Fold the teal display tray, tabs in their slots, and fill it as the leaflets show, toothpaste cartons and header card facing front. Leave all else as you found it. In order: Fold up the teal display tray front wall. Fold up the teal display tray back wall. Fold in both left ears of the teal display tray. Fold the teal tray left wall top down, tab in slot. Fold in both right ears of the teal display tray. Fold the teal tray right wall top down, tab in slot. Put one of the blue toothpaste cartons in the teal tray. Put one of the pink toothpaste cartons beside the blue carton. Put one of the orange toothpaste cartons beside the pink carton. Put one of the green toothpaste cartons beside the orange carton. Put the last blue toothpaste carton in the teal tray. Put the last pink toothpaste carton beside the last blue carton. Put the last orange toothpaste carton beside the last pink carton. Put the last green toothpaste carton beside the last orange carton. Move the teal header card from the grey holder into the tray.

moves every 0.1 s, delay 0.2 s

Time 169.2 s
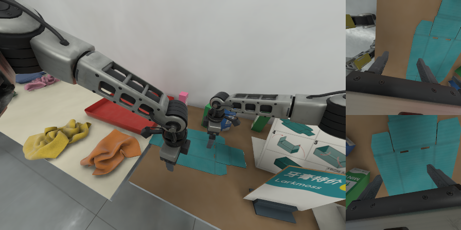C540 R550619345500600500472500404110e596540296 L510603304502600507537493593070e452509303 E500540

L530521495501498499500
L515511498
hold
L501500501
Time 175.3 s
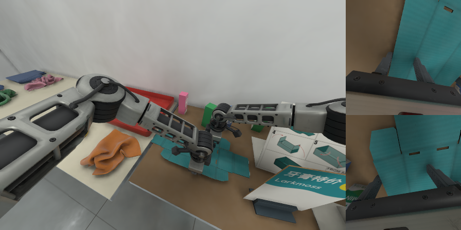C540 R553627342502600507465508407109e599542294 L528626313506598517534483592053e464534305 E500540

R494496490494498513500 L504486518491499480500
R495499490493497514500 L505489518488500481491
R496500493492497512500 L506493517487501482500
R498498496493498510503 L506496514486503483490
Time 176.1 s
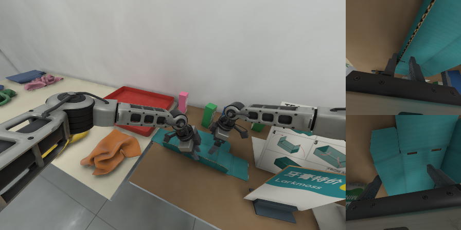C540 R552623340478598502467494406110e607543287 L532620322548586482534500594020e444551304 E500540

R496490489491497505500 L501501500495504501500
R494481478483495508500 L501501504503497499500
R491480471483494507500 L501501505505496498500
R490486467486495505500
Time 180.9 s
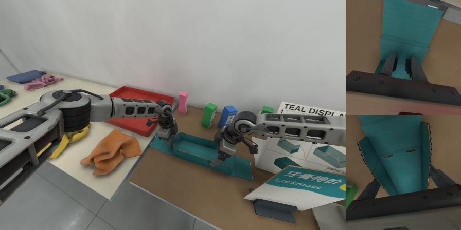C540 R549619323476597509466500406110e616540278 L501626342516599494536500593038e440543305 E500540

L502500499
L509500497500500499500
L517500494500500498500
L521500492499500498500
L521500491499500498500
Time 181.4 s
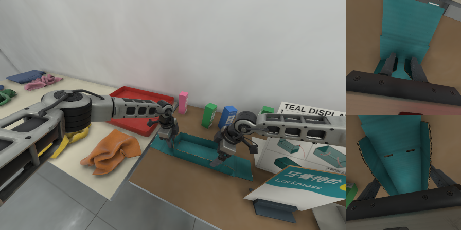C540 R549619323476597509466500406110e616540278 L504626341517598494536500593038e442543305 E500540

L521500492499500498500
L520500492499500498530
L514500495
hold
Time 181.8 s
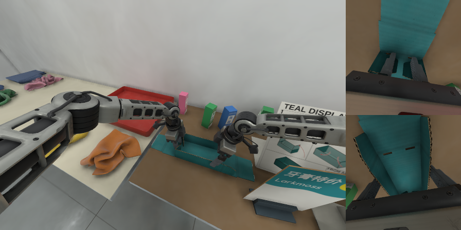C540 R549619323476597509466500406110e616540278 L511626338518598493536500593038e445544306 E500540

L501500500
hold
R499500500500501500500
R499500501500502500500
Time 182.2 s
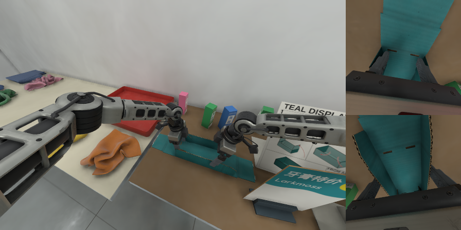C540 R549619323476597509465500406110e616540278 L513626337519598492536500593068e447545305 E500540

hold
hold
hold
R500500500 L487492505500500499500
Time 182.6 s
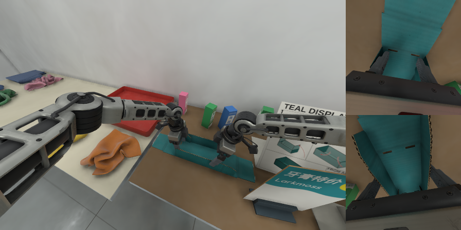C540 R549619324476597509464500407110e616540278 L513626337519598492536500593068e447545305 E500540

L474484511500502497490
R501499500501500501500 L467479515501509496460
R501496500501500503500 L468478513503519496460
R502494499501500504500 L471475513506528496487
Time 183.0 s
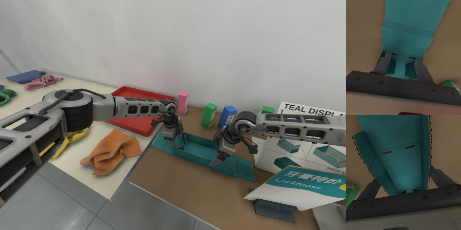C540 R549619324476597510464500407110e616540278 L505621341522597492541498591028e439542305 E500540

R502493499502500504500 L472474513508533497491e481486498
R502493499502500504500 L474476513508535497500
R502493499502500505500 L475479513508536496493
R502493499501500505500 L477485514508536496500
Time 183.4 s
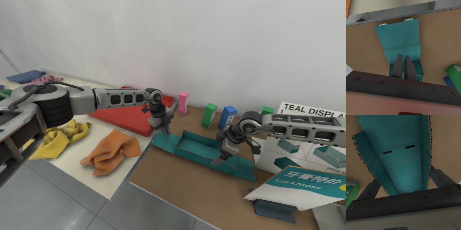C540 R550616323470595512464500407110e619539274 L493610347524597491577487563007e429537304 E500540

R502493499501500504500 L478490515509536497500
R502493499502500504500 L479495515509536497500
R502493499502500504500 L481497515509535497500
R503493499501500504500 L486498512508530497500
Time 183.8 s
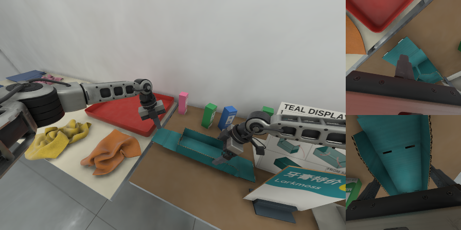C540 R550613323464592514464500407110e622539270 L484605353524597491596477513000e426537303 E500540

R503493499501500505500 L492498508506525498500
R504492499502500505500 L498499504504518499500
R504492499503500505500 L505500501503513499500
R503493499502500505500 L509500499503509499500
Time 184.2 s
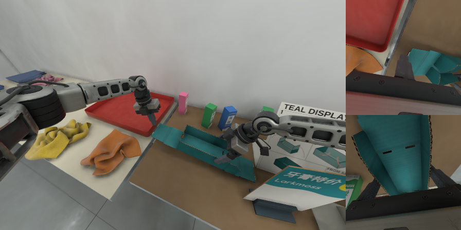C540 R552610322458589516464500407110e624539266 L480605356524597490593474475000e426539303 E500540

L513500497502507499500
R498506501498500496500 L517499494
R494515503497500490500 L521498492500501499500
R491520504496500487500 L527500490499500498500
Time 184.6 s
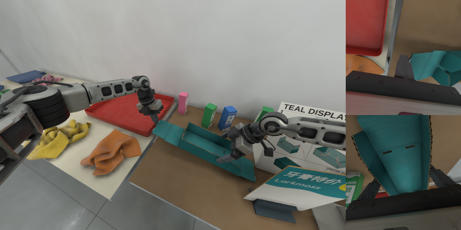C540 R552610322456588517464500407110e625539265 L485604355524597491590474465000e428539304 E500540

R491521503495500487500 L532503487499500497500
R494517502496500490500 L535507486498500495500
R497512501497500493500 L534510487498500492518
R498506501499500496500 L528514489500498488500e498513498
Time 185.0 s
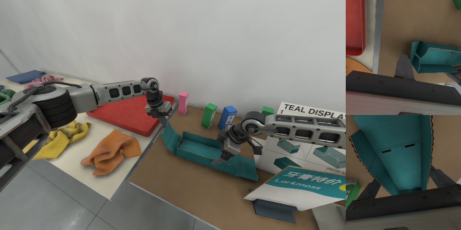C540 R549617323471595511464500407110e619540274 L496605351527596490589471465000e432540304 E500540

L522516491504496485540
L519517493510492484540
L520516493515490485524
L522513492518490492500
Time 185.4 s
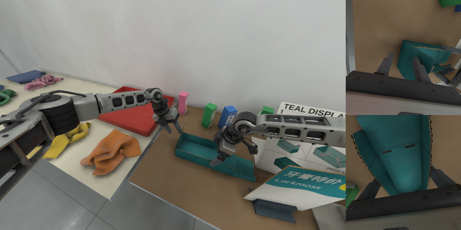C540 R549619324476597510464500407110e616541278 L507611347544590494584456468058e431545304 E500540

L525508491519491499476
L518511493518494508500
L507517497516497516475
L498521503515498521500
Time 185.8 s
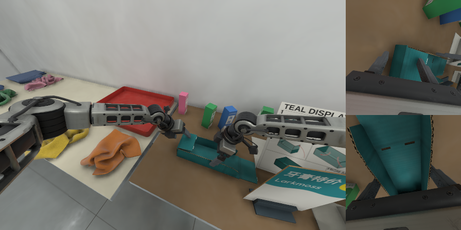C540 R549619324476597510464501407110e616541278 L516615343551583523584457467055e426546302 E500540

L497520504514499523496
L496517504513499523500
L495514504512499522497
L493509504508500515500
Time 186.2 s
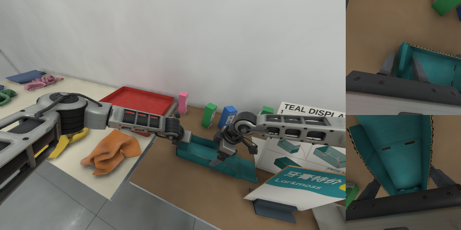C540 R549619324476596510464501407110e616541278 L516624344521587544593496464041e441544305 E500540

L491505504503500507471
L493502503500500500500
L497501502498500496500
L498502502498499495500
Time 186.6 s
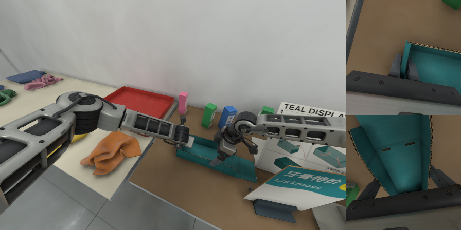C540 R549619324476596510464501407110e616541278 L514626345511586549593509463012e446544306 E500540

L497502502498499494500
L498503503504499496500
L499506505511499498497
L499509505514500499500
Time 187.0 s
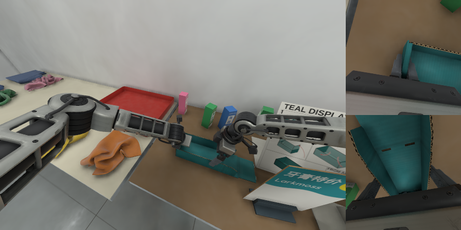C540 R548619324475596510464501407110e616541278 L514627345519585549593500463010e442546305 E500540

L499512505514500499508
L498513504512499500500
L498513503
hold
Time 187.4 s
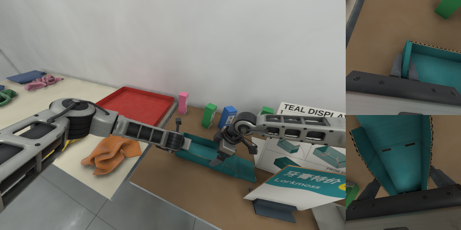C540 R549619324476596510464501407110e616541278 L515627347522578559593503462010e441548305 E500540

hold
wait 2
Re498495503
Re497489505
R501501500499500500500e495485507
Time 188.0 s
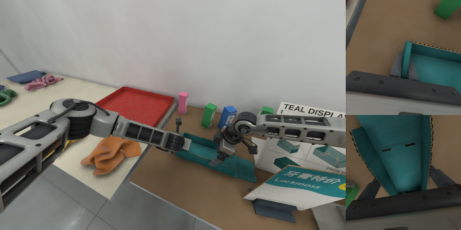C540 R549619324476596510464501407110e616540279 L515626347522577560593503462010e441549305 E500540

Re495481508
Re494482508
Re493483507 Le501512497
hold
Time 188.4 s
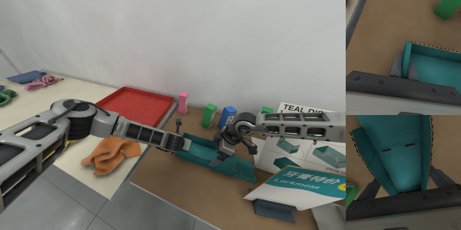C540 R549619324475596510464501407110e615535281 L515627347522577560593503462010e441549305 E500540

hold
hold
L500506502504499498510
L502500503503500495508
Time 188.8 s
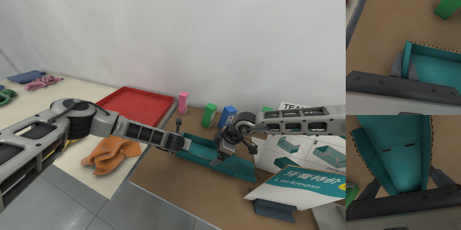C540 R549619324476596510464501407110e613530282 L515626347522577560593503462010e441548305 E500540

L503499503
hold
hold
hold
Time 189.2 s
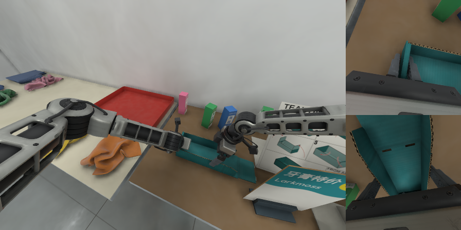C540 R549619324476597510464500407110e613530282 L515625347525576560593500462018e440548305 E500540

hold
L500503501501500499482
hold
hold
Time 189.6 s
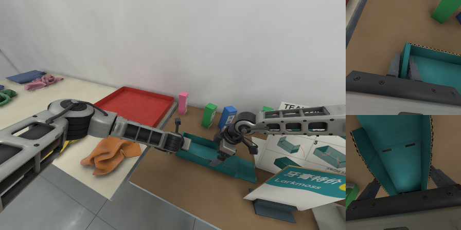C540 R549619324476597510464500407110e613530282 L515625347525575562593500462018e440549304 E500540

hold
R500501501 L499503502
R500503505499501499500 L492504510501501500500
R501505509499503498500 L484504520501502500500
R503507511499504498500 L478504527501503500500
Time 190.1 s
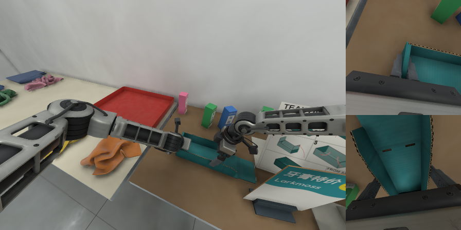C540 R549619324476597510464500407110e613530282 L515625347525575561593500462009e439549304 E500540

R505508509499504498500 L475504528501503500500
R507508506499503497500 L478504524501502500500
R509508503499502497500 L482503520
R516510498498501496500 L487503513
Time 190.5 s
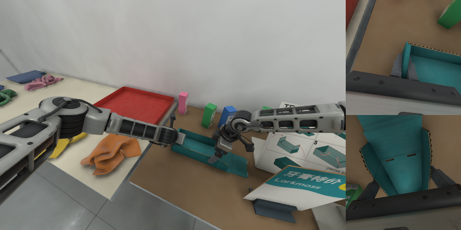C540 R549621328477597510459500409110e611531285 L510625355527575560591500459009e436547305 E500540

R520511493498501496500e509507492
R512510494499500496500e505508495 L496503504e497504499
R503507499499500497500 Le498502499
R499503502499500498500
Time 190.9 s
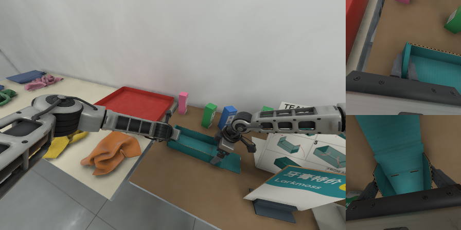C540 R555624327482598508457500410110e612533283 L505624360528575560591500458009e433545304 E500540

hold
R500501500
R499501500500500500460
R499501500500500500460
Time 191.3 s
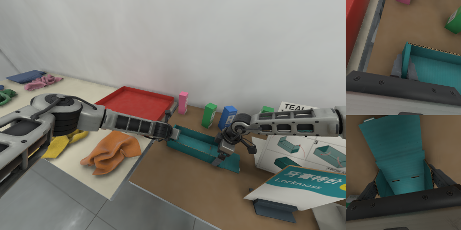C540 R555626327484598507457500410110e611534284 L505625360528575560591500458009e433545304 E500540

R500500500500500500490
R500500501500500500468
hold
hold
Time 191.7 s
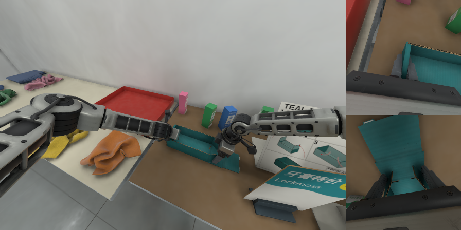C540 R555626327484599508457500410087e611534284 L505625361527575560591501458009e433545304 E500540

hold
hold
R499500501
R492500504
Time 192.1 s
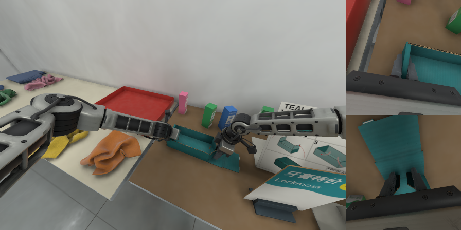C540 R555626327484598508457500410038e611534284 L504625361527575560591501458009e433545304 E500540

R484500508501500501500
R480500510501500502500
R480500510
R480500510501500502500
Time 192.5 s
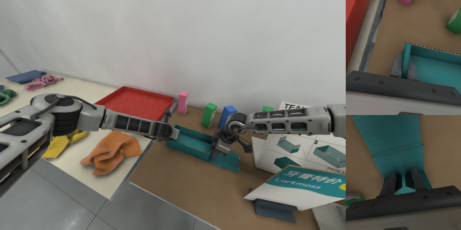C540 R551626329484598508457500410038e609534286 L504625361527575560591501458009e433545304 E500540

R481500509501500502530
R487501505
hold
hold
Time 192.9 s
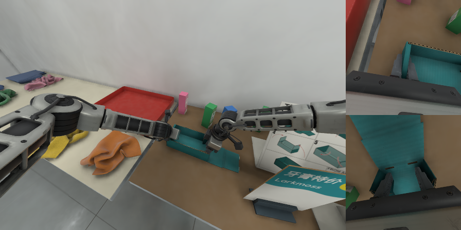C540 R543626333482598509457500410068e604536291 L505625361528575560591501458009e433545304 E500540

hold
hold
R510497495500500501500
R522492490500500502490
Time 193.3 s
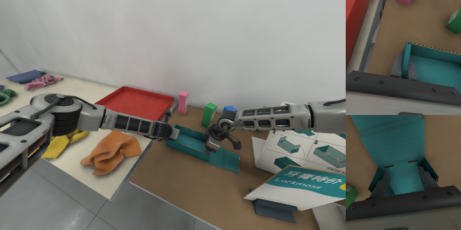C540 R543626333482598509457500410068e603536291 L505625361528575560591501458009e433545304 E500540

R531487487501498502463
R533485485502495502460e530490471 L500503500500500498500
R532484487505484500460e526490470 L500503500500500497500
R529484489507472498500e522491471 L500503500499500495500
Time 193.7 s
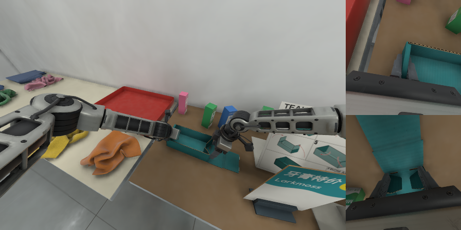C540 R552622328479597510459500409068e611534285 L504625361528575560591500458009e433545304 E500540

R527484490508466497473 L500503500498500494500
R526485490508465496479 L500503500498500494500
R526487492508465496500 L500503500498500494500
R525490493508464496495 L500503500498500494500
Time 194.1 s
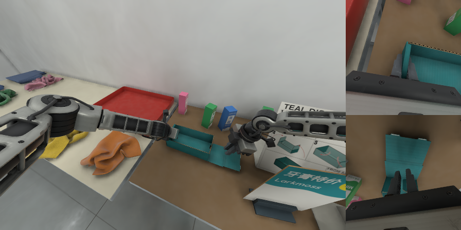C540 R565615323477597511498511401004e621531272 L504625361532575558590494458009e432545304 E500540

R525493494508465496500 L500503500499500495500
R525495496508465496500 L500503500499500495500
R525497497508465496500 L500503500499500495500
R522498497508466496500 L500503500498500495500
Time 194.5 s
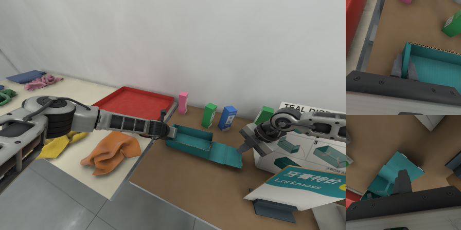C540 R576611320477597511548522415000e627531261 L504625361537574556590487458009e429546303 E500540

R514499499506473497500 L500503500498500494500
R506500502504481498500 L500503500498500493500
R500500504503487498500e498497504 L500503500498500493500
R496500505503489498500e497495507 L501503500498500493500
